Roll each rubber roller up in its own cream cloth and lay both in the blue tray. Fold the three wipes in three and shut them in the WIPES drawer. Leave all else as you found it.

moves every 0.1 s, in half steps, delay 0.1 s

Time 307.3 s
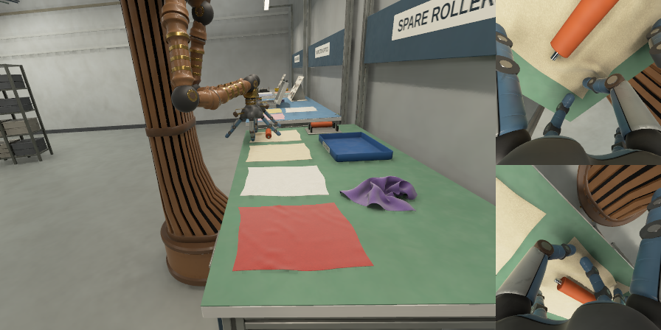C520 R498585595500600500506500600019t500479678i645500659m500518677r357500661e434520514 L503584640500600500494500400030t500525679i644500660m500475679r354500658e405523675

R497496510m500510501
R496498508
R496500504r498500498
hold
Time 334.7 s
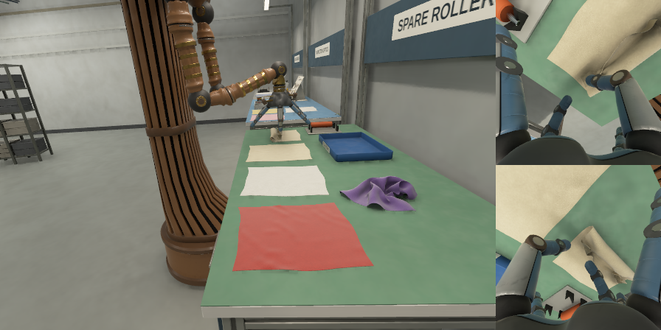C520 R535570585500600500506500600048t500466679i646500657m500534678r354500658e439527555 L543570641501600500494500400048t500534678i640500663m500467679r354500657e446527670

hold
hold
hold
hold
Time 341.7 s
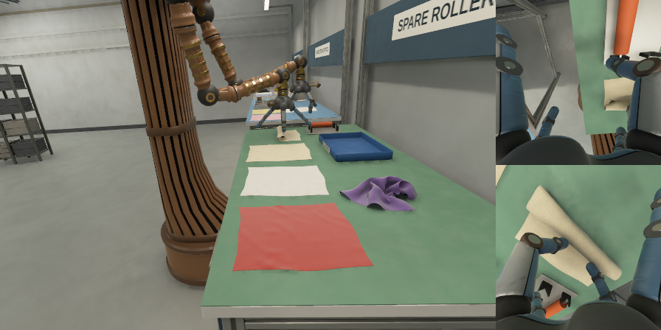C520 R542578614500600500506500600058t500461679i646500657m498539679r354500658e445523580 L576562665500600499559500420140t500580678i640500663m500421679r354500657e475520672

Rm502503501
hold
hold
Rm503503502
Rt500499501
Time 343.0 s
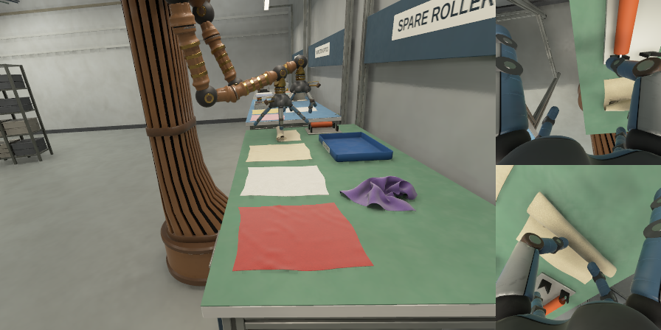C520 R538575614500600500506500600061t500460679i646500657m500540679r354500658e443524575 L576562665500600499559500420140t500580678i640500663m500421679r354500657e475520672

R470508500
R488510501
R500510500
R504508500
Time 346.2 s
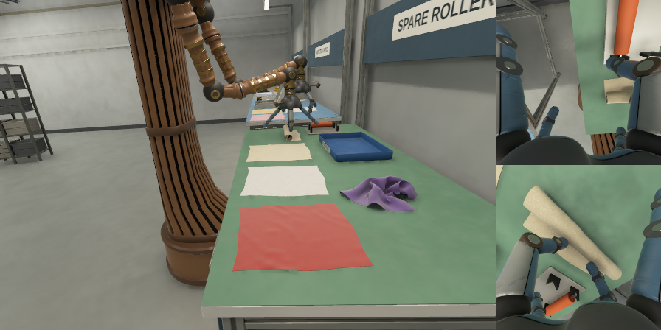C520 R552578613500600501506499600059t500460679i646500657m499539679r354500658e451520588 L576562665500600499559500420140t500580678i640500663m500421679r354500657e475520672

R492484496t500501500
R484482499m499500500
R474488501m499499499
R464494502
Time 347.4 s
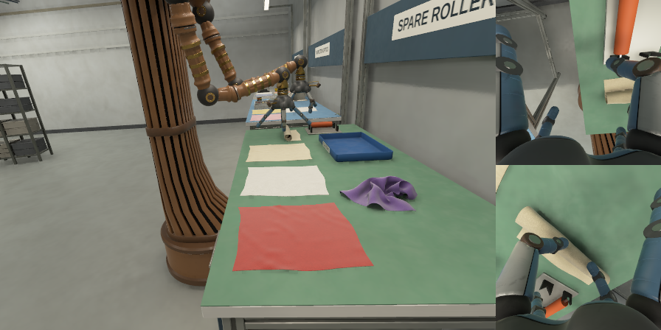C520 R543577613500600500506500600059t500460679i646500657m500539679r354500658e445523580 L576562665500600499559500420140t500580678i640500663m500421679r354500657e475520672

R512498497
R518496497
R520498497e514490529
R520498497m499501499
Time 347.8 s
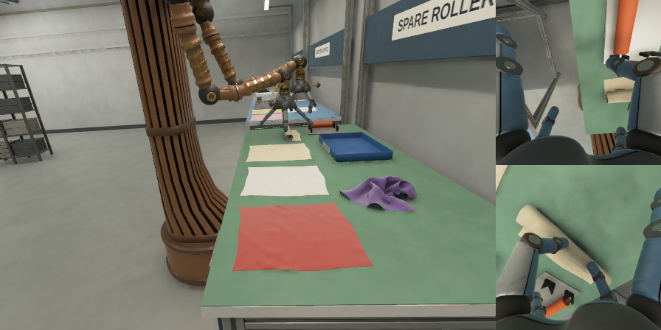C520 R545578613500600500506500600059t500461679i646500657m501539679r354500658e447522582 L575562665500600499559500420140t500580678i640500663m500421679r354500657e475520672

R520500497
R520500495m498501500
R520502497
R520502497t500501500i499500501m499499500
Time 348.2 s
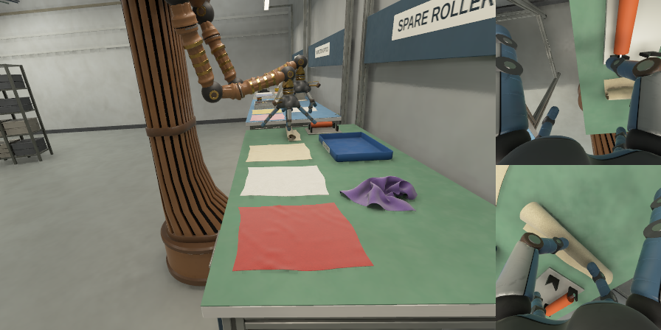C520 R550577613500600500506500600059t500461679i646500657m500540678r354500658e450520587 L576562665500600499559500420140t500580678i640500663m500421679r354500657e475520672

R520502497t500504499i495500504m500495499r502500502
R520504497t500506498i493500506m500492498r507500506
R520504497i492500506m500493498r509500507
R520506495t500503499i492500506m500497499r509500507
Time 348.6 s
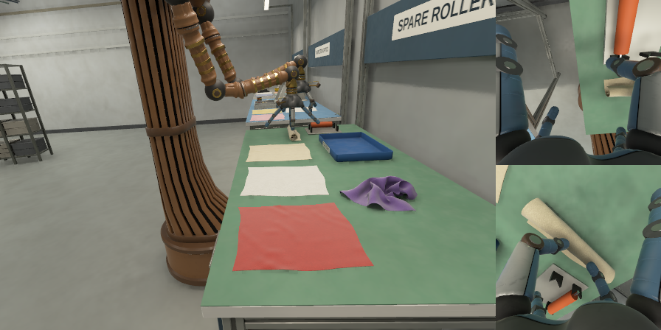C520 R555577613500600500506500600054t500463678i642500661m500536677r356500660e454518591 L576562665500600499559500420140t500580678i640500663m500421679r354500657e475520672

R520504495t500501500i492500506r507500505
R518506497t500500501i492500505m500502501r506500504
R518506497t500499501i496500503r503500502
R514506497i501500499m500503502r500500499
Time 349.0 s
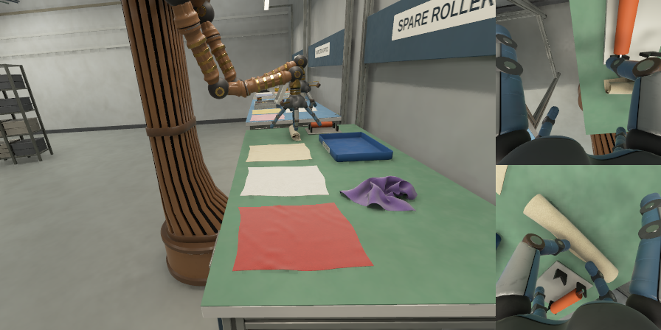C520 R560578612500600500506500600049t500465677i633500668m500534677r366500667e458516593 L576562665500600499559500420140t500580678i640500663m500421679r354500657e475520672

Ri505500497r496500497
Ri506500496r494500496
Ri506500496r494500496
Ri505500496r496500497
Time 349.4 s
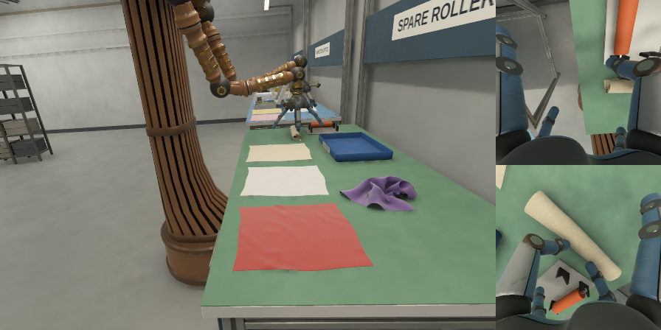C520 R562579612500600500506500600050t500465678i635500666m499535678r364500665e459516594 L576562665500600499559500420140t500580678i640500663m500421679r354500657e475520672

R498498498t500499501i504500497r497500497
R500494498i503500497r497500497
R498488500i503500498r497500498
R494480500
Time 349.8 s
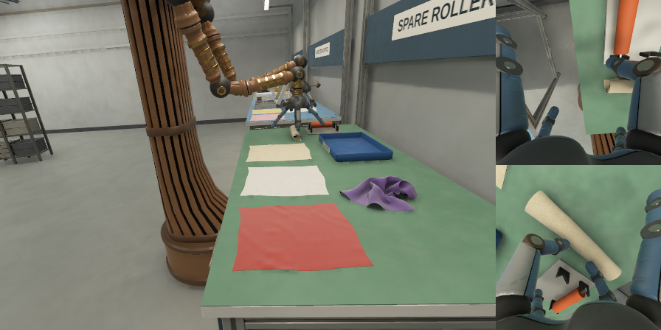C520 R562578612500600500506500600052t500464679i641500662m500536678r360500662e459515594 L576562665500600499559500420140t500580678i640500663m500421679r354500657e475520672

R486478499t500497500i505500496m500503500r496500497e494498506
R474486499500498500500i503500497r497500497
R464494500t500497500
R458500500
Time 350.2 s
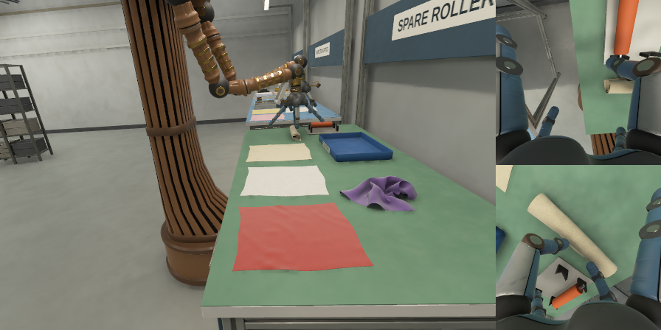C520 R561575613500600500506500600056t500462679i644500659m500538678r356500660e457516594 L576562665500600499559500420140t500580678i640500663m500421679r354500657e475520672

R464504500
R480506499
R494508500
R502508500
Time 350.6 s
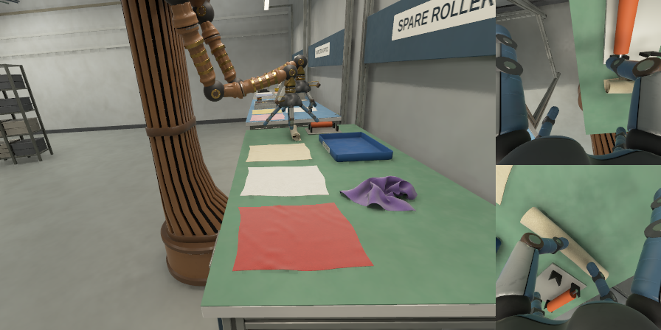C520 R553575613501600500506500600059t500460679i646500657m500539678r354500657e452519589 L575562665500600499559500420140t500580678i640500663m500421679r354500657e475520672

R504508498
R504506498
R504504498
R510500497
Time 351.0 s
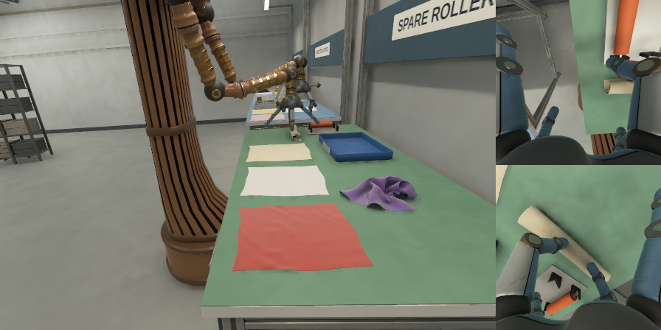C520 R554577613500600500506500600059t500460679i646500657m500539678r354500657e452519589 L576562665500600499559500420140t500580678i640500663m500421679r354500657e475520672

R516498497500500500500
R520498497
R520498497m501501501
R518498497
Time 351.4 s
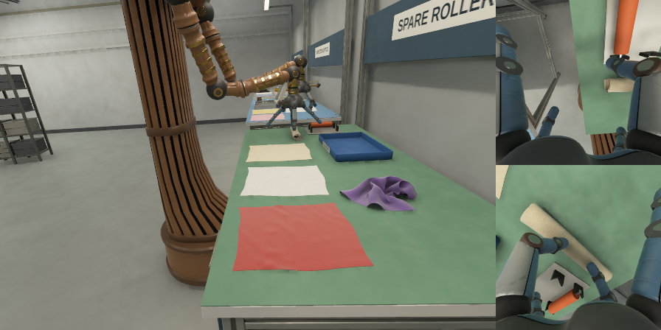C520 R557577613500600500506500600059t500461679i646500657m500539678r354500657e456517592 L576562665500600499559500420140t500580678i640500663m500421679r354500657e475520672

R518498497
R518498497m500501501
R520500497e519486519
R520500497
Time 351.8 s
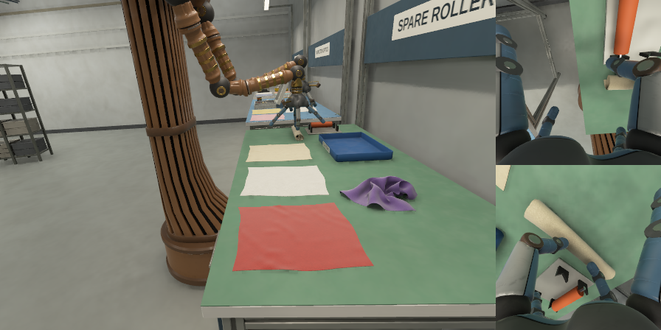C520 R562577612500600500506500600059t500460679i646500657m500539679r354500657e459515594 L576562665500600499559500420140t500580678i640500663m500421679r354500657e475520672

R518500497
R518502495
R514502497
R506500498m499501500
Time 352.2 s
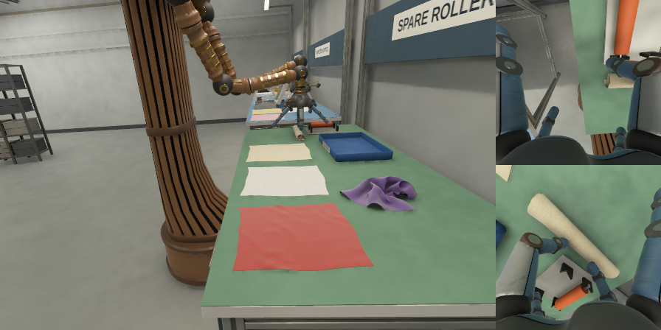C520 R567577612500600500506500600059t500460679i646500657m501540679r354500657e463513597 L576562665500600499559500420140t500580678i640500663m500421679r354500657e475520672

R500500498
hold
hold
R498486498t500497500m500502500 L500496500m500499500
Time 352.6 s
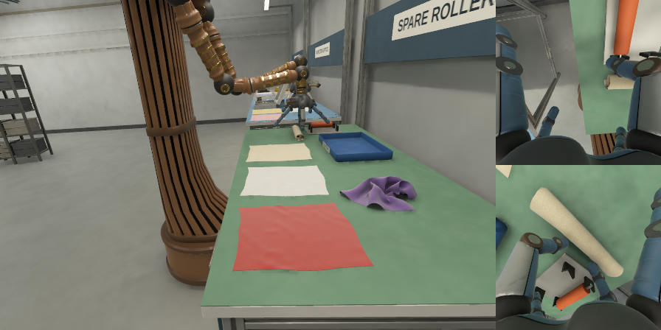C520 R568578612500600500506500600060t500460679i646500657m500540679r354500657e464512597 L576562665500600499559500420140t500580678i640500663m500421679r354500657e475520672

R500476498 L504496502t500502500m500497500
R500472500500494500500t500494500m500505500 L508496504500498500500
R498476498500484500500t500498500m500502500 L510494505502496500500t500502500
R496476496500480500500t500494500m500507500 L510494505502496500500t500502500m500498500
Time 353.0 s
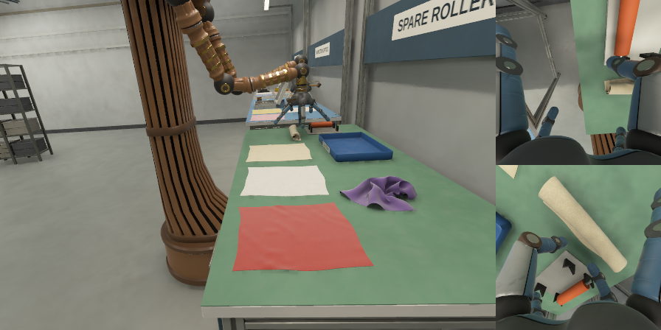C520 R568574612500600500504500600066t500457679i646500657m500542679r354500657e464512597 L577562665500600499560500420143t500581679i640500663m500419679r354500657e476520673

R496476496500480500500t500498500m500502500 L510494505500496500500t500502500m500498500
R494478496500478500500t500493500m500507500 L510494505t500503500m500497500
R494480494500478500500t500498500m500502500 L510494505500498498500
R494484494500478500500t500494500m500507500 L512494505500496498500t500503500m500497500
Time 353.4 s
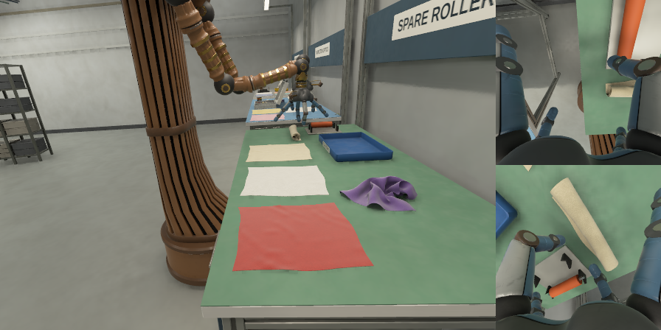C520 R567569612500600500488500599075t500452679i646500657m500547679r354500657e464513596 L580561667500600500562500422147t500584679i640500663m500417679r354500657e479519673

R492486494500480500500t500499500m500502500 L512494505500496500500
R490488493500480500500t500494500m500507500 L510494507502496500500t500502500m500497500
R490490493500478500500t500498500m500502500e500502500 L510494507
R488492493500478500500t500493500m500507500 L510494505500498500500t500503500m500497499
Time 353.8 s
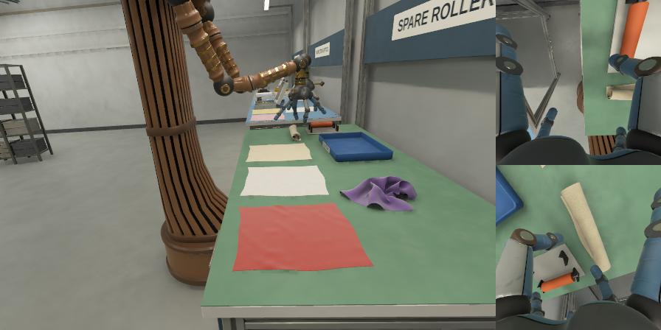C520 R566566611501600500472501596085t500447679i646500657m500553679r354500657e464514594 L583560669500600500564500423153t500586679i640500663m500414679r354500657e482517673

R486492495500482500500t500498500m500502499 L510494503500496500500t500502500
R488496493500486500500t500494500m500507499 L508496504t500502500m500498500
R490498495500488500500t500493500m500508500 L504496502
Rm500507500
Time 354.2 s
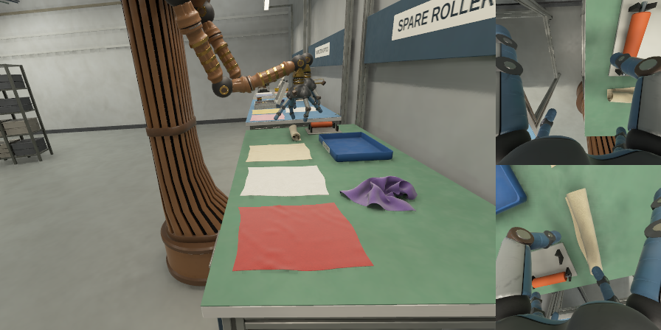C520 R564565610501600500458501591096t500442679i646500657m500558679r354500657e462515592 L585560670500600500566500425158t500589679i640500663m500411678r354500657e484516673

hold
hold
hold
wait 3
L498496496
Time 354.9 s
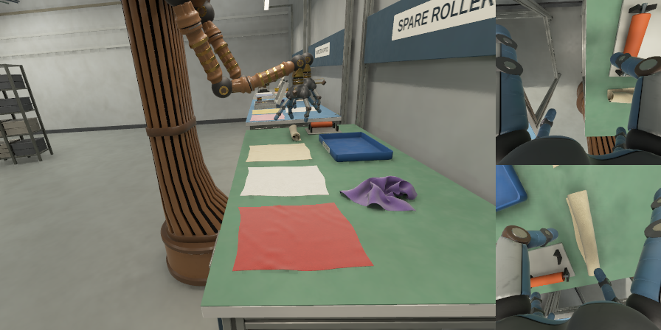C520 R563565609501600499456501590109t500436679i646500657m500564679r354500657e462516592 L586560670500600500566500425159t500589679i640500663m500411679r354500657e485516673

hold
L500498498
hold
L498498498
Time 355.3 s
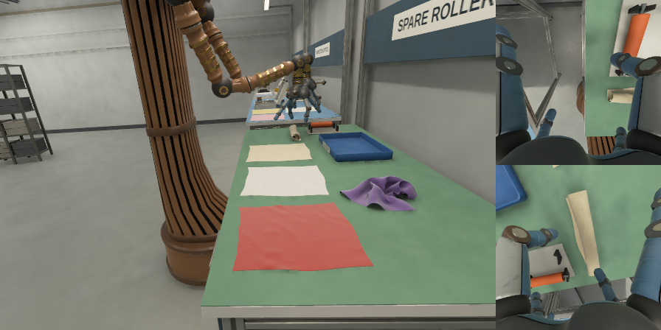C520 R563565609501600499456501590109t500436679i646500657m500564679r354500657e462516592 L586559670500600500566500425159t500589679i640500663m500411679r354500657e485516673

Lt500502500i504500496m500499500r501500501
Lt500507501i496500503m500494501r510500508
Lt500513501i483500510m500487501r522500516
Lt500513501i479500512m500483500r531500519
Lt500513499i480500510m500486499r527500514
Lt500509499i485500506r517500508
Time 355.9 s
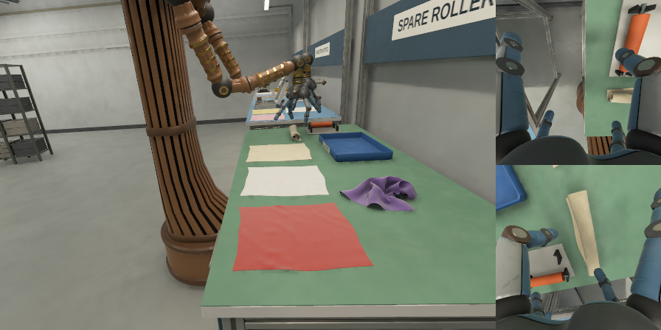C520 R563565609501600499456501590109t500436679i646500657m500564679r354500657e462516592 L586559670500600500566500425184t500602680i625500673m500398680r373500671e485516673

hold
Lt500501500
hold
Rt500497501i498500502m500503501r502500502
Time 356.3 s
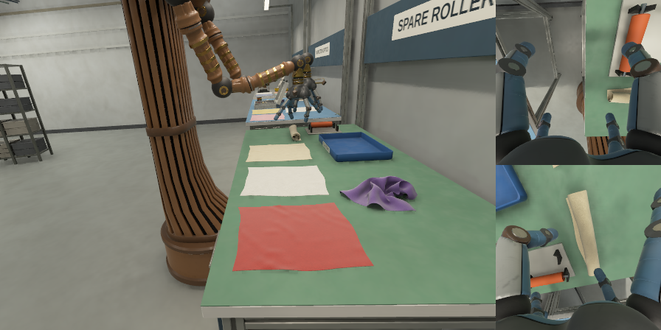C520 R563565609501600499456501590109t500436679i646500657m500564679r354500657e462516592 L586559670500600500566500425196t500611679i611500679m500390679r389500679e485516673

Rt500486503i490500508m500513503r510500508
Rt500474503i477500516m500529503r523500516
Rt500465500i469500518m500533500r531500518
Rt500469497i473500514m500532497r527500514
hold
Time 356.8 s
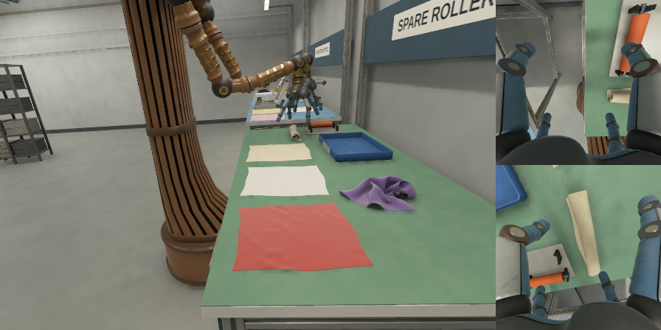C520 R563565609501600499456501590160t500410682i626500672m500590682r374500671e462516592 L586559670500600500566500425196t500610679i610500679m500390679r390500679e485516673

Rm500511498
Rt500497499
hold
R496498498t500510500i496500500m500496500r504500500 Lt500496500i496500500m500504500r504500500
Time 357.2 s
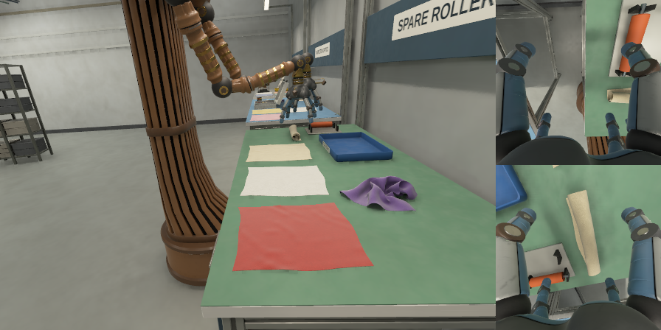C520 R563565609501600499456501590195t500391679i610500679m500610679r390500679e462516592 L586559670500600500566500425196t500610679i610500679m500390679r390500679e485516673

R494498498t500513500i490500500m500490500r510500500 Lt500490500i490500500m500510500r510500500
R492498498502498500500t500512500i488500500m500489500r512500500 Lt500489500i488500500m500512500r511500500
R488498501t500507500i489500500m500489500r512500500 L500498498t500490500i489500500m500512500r511500500
R486498501500498500500t500505500i489500500m500489500r511500500 L500498496t500493500i489500500m500512500r511500500
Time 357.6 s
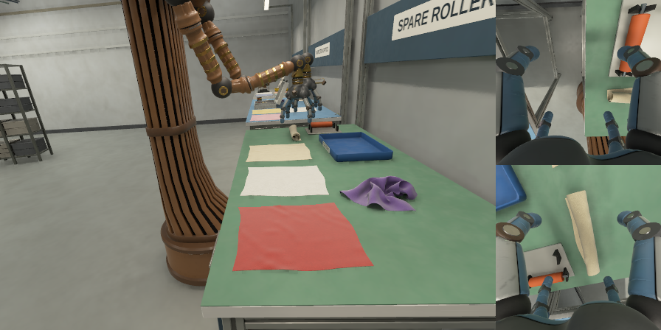C520 R563565609501600500455500589178t500403679i601500679m500601679r399500679e461516591 L586559670500600500566500425182t500601679i601500679m500399679r399500679e485516673

R486500501500496500500t500504500i489500500m500489500r511500500 L500496496t500495500i489500500m500512500r511500500
R484500501500496500500t500504500i489500500m500489500r512500500 L500496496t500495500i489500500m500512500r511500500
R482500501500496500500t500506500i489500500m500489500r512500500 L502498496t500494500i489500500m500512500r511500500
R480500503500496502500t500507500i489500500m500489500r512500500 L502498496500498500500t500492500i489500500m500512500r511500500
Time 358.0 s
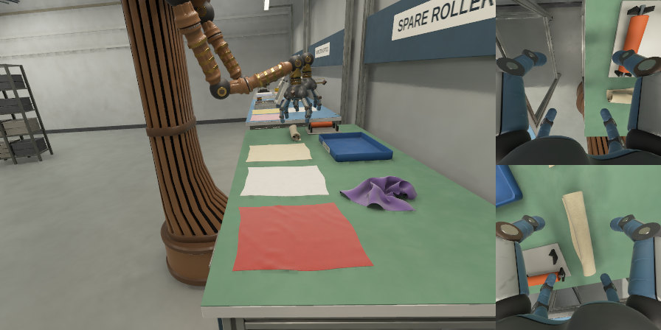C520 R560565610501600500453500588159t500409679i587500679m500588679r413500679e459517590 L586559670500600500566500425159t500593679i587500679m500414679r412500679e485516673

R480500503500496502500t500508500i488500500m500489500r512500500 L502498496t500492500i490500500m500505500r510500500
R480500501500496500500t500508500i488500500m500489500r512500500 L502498496t500491500i495500500m500504500r504500500
R480500501500496500500t500509500i488500500m500489500r512500500 L500498496t500491500i497500500m500502500r503500500
R480500503500494500500t500509500i488500500m500488500r512500500 L500496496t500502500i498500500m500503500r502500500
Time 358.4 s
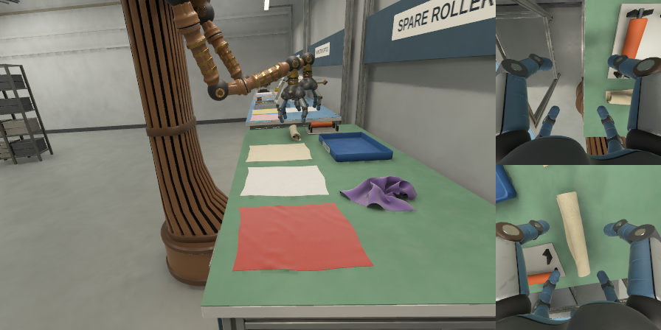C520 R556565611500600500450500587137t500418679i574500679m500575679r427500679e456519588 L587559669500600500567500425140t500583679i576500679m500423679r423500679e486515673

R480500503502494500500t500509500i488500500m500488500r512500500 L502498496t500499500i491500500m500509500r510500500
R480502501502496500500t500509500i488500500m500488500r512500500 L502498496t500499500i499500500m500501500r501500500
R482504501500496500500t500511500i489500500m500488500r505500500 L502498494t500494500i501500500
R484502503500496500500t500512500i495500500m500494500r505500500 L502496494t500495500m500496500
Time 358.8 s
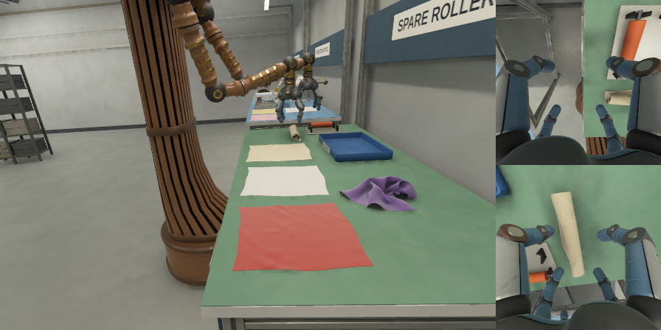C520 R552565612501600500447500585115t500428679i562500679m500563679r440500679e454520585 L588559669500600500567500425133t500581679i572500679m500428679r428500679e487515673

R484502501500496502500t500512500i496500500m500495500r503500500 L502496496
R484502501500494502500t500501499m500497499
R486502501500494500500t500503499i491500498m500491498r509500498 L502498496
R488504501500496500500t500504500i499500500m500499500r501500500 L502498496
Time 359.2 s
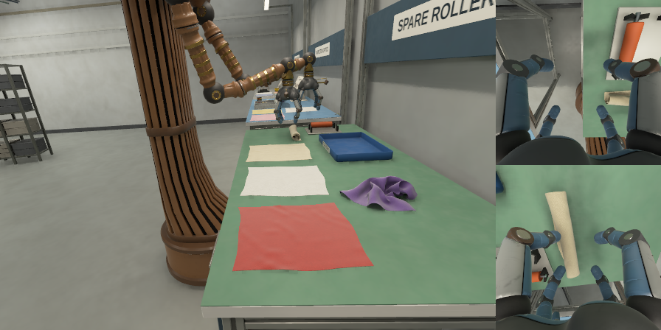C520 R549566612500600500445500583092t500442679i554500679m500554679r446500679e452521583 L589559668500600500567500425130t500575679i574500679m500426679r426500679e488515673

R488504501500496500500t500504500i501500500 L502496496
R486504501502496500500t500504501 L502496496
R488504501502496500500t500502500m500502500 L502498494
R490504499500496500500t500502500
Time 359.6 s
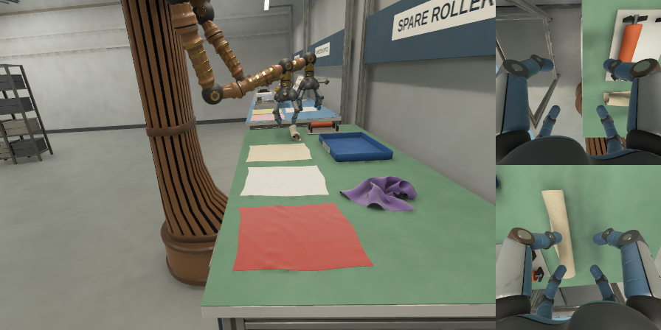C520 R547567613500600500441500581087t500445679i551500679m500551679r448500679e450522581 L590559668500600500567500425130t500575679i574500679m500426679r426500679e488514672

R490502501500494500500 L500498496
R490504501t500501500 L502496496
R492504500500496500500 L502496496
R494504498500494500500 L502498496
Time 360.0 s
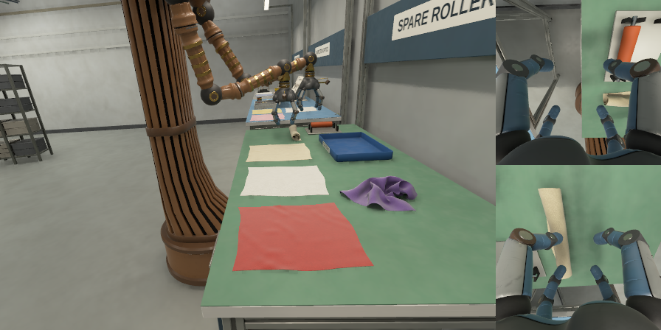C520 R545568613500600500438500579086t500447679i552500679m500552679r448500679e449523579 L590559667500600500567500425130t500575679i574500679m500426679r426500679e489514672

R494504498 L502498496
R494506498500496500500 L502498496
R494506500500494500500 L502498496
R496506498
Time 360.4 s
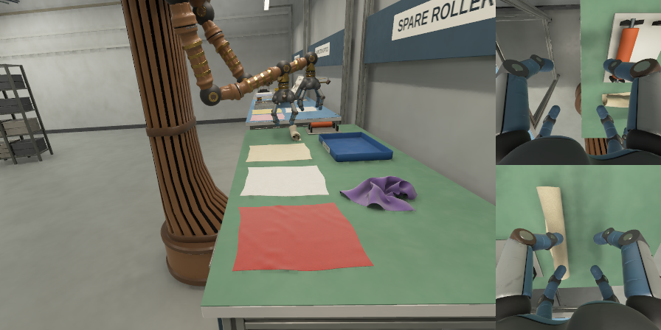C520 R544570613500600500436500576086t500447679i552500679m500553679r448500679e448523578 L591559666500600500567500425130t500575679i574500679m500426679r426500679e490514672

R498506498502498500500 L500496496
R498506498 L502496496
R498508498 L502498496
R498510498e501496510 L502498496
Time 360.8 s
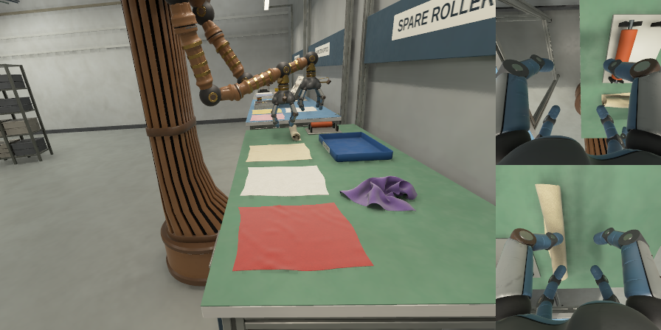C520 R543571613500600501434499575086t500447679i552500679m500553679r448500679e448523577 L592559666500600500567500425130t500575679i574500679m500426679r426500679e491513672

R498510498 L502496496500500498500
R496508500
R498506498 L500498498
R498506498
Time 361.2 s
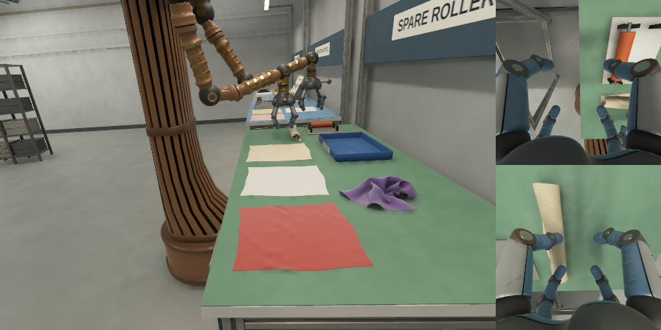C520 R543574613500600501434499575086t500447679i552500679m500553679r448500679e447523577 L593558665500600500567500425130t500575679i574500679m500426679r426500679e491513672

R498504498 L500498496
R498504500
hold
hold
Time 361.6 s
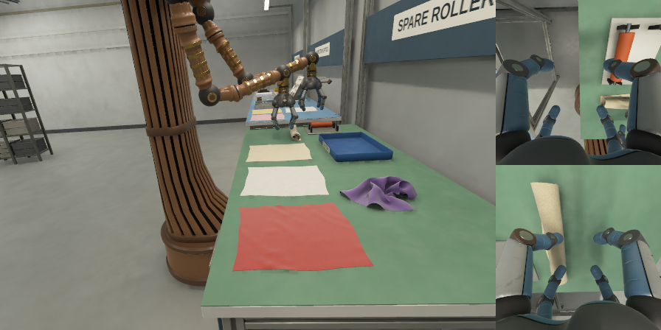C520 R543575614500600501434499575086t500447679i552500679m500553679r448500679e447523577 L593559665500600500567500425130t500575679i574500679m500426679r426500679e491513671

R498498498
hold
R498502498
R498504498
R498504498
R498502498
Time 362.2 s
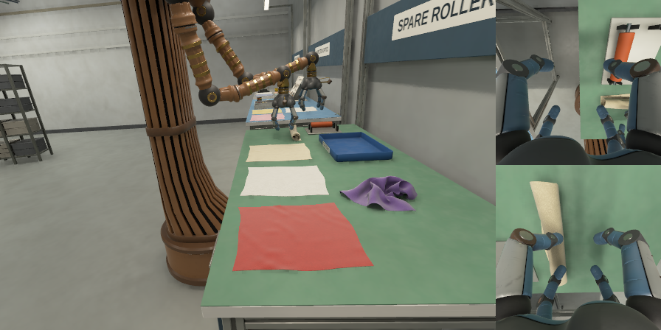C520 R544576614500600501434499575086t500447679i552500679m500553679r448500679e447523577 L593559665500600500567500425130t500575679i574500679m500426679r426500679e491513671

R498502498
R498504498498498500500
R498504498
R498502498
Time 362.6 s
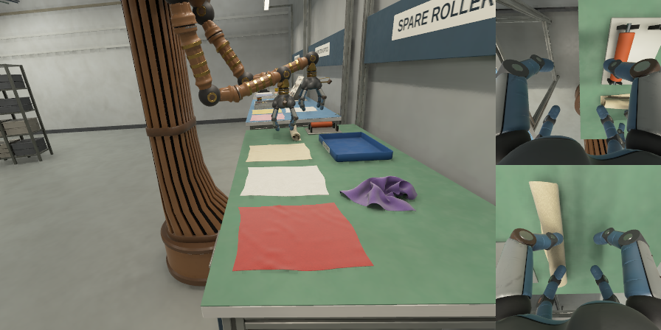C520 R544577613500600500433500575086t500447679i552500679m500553679r448500679e447523577 L593558665500600500567500425130t500575679i574500679m500426679r426500679e491513671

R498502498
R498504498
R498504498
R498504500
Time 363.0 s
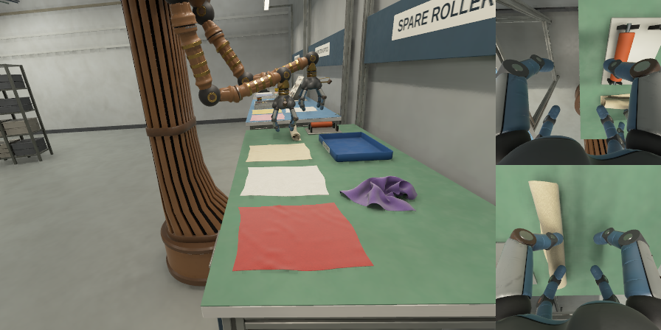C520 R544578613500600500433500574085t500447679i552500679m500553679r448500679e447523577 L593559665500600500567500425130t500575679i574500679m500426679r426500679e491513671

R498504500
R498498498
hold
Rt500499501
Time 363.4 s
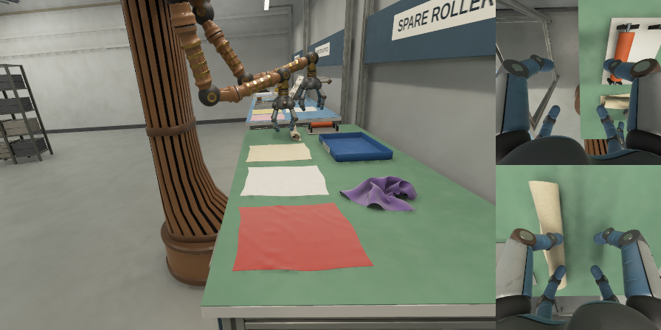C520 R543578613500600499433501575085t500448679i552500679m500553679r448500679e447524577 L593559665500600500567500425130t500575679i574500679m500426679r426500679e491513671

Rt500499500
hold
Rt500499500
hold
R500502500
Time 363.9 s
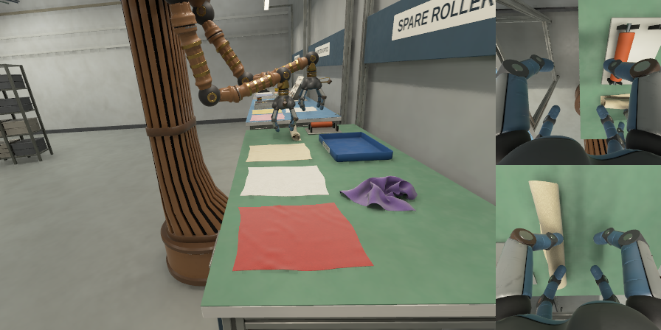C520 R543578613500600500433500574085t500447679i552500679m500553679r448500679e447524577 L593558665500600500567500425130t500575679i574500679m500426679r426500679e491513671

R500504500502502500500
R506502500
R514500499
R518500499t500498501
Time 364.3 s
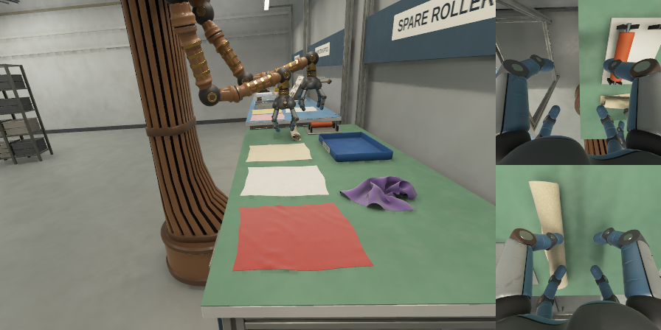C520 R545578613500600500434500575085t500448678i552500679m500553679r448500679e447523577 L593558665500600500567500425130t500575679i574500679m500426679r426500679e491513671

R518500499
R516500497
R516500497
R518502497r499500500
